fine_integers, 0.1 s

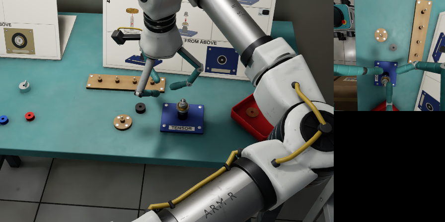R 538 -344 953, 0 0 -100, 84 -54 0, 32, tips 0 -22 167, 20 11 168, -20 11 168. Base. Camera -38 -342 1622, 62 -1 -78, -4 -100 -1
53839,-34428,95346,27548,15098,4,3203,0,-2211,16742,1951,1111,16765,-1973,1120,16778,0,0,0

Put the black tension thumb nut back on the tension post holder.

55013,-30602,91376,22992,21426,-6,3186,0,-2269,16810,1961,1110,16756,-1984,1119,16769,1,-3,-1
